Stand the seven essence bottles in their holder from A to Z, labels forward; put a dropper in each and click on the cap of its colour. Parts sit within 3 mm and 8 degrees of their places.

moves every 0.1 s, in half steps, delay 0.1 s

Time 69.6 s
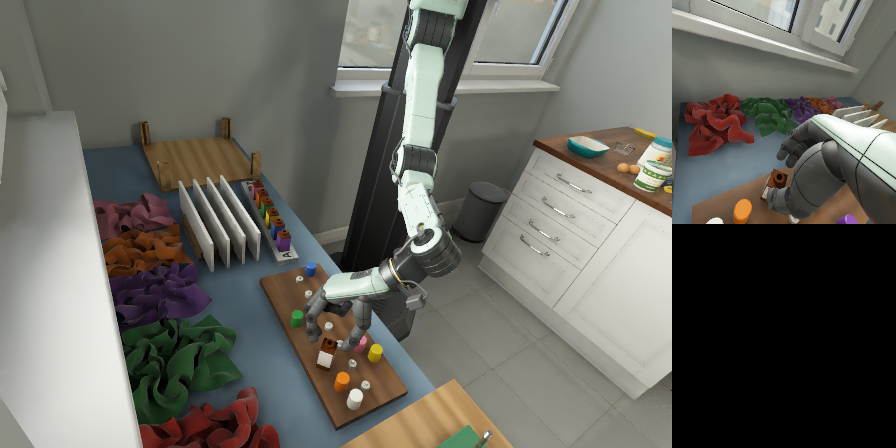C536 R524651365489596473405497530042t520525649i531586650m508585650r487549580e567600461

R500530500t500504500i500495500m500494500
R500518500i500495500m500494500
R500510500t500504500i500495500m500494500
Rt499504500i500495500m500494500
R500502500t499499500i500495500m500499499
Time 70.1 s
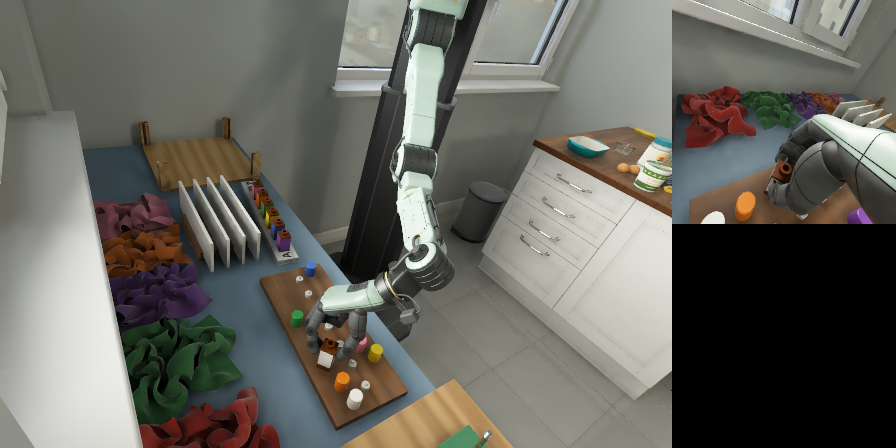C536 R524659365488596473405497531029t520530649i531579650m508577650r487549580e567600461

Rt500503499i500499499m500497498
Rt501512497i499497498m500494497r500500498
Rt502520495i499494498m499491497r500500496
R500496500t502520495i499492498m499491497
R500476503r500500496
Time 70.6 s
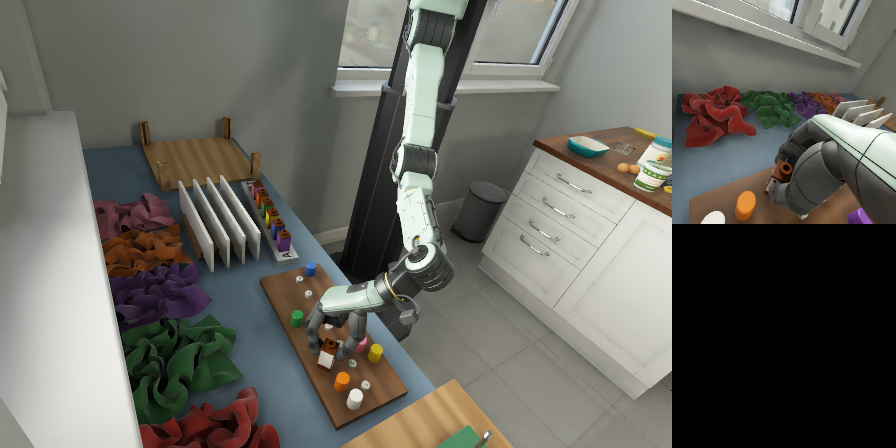C536 R524659365489596473405497531026t520532648i531577649m508575650r487549578e567600461

R498454504m500490496r500500497
R493436515498498501500t501518495r500500497
R488428528500496500500r500501497
R483434539500496500500
R477450551500494500500r500501497
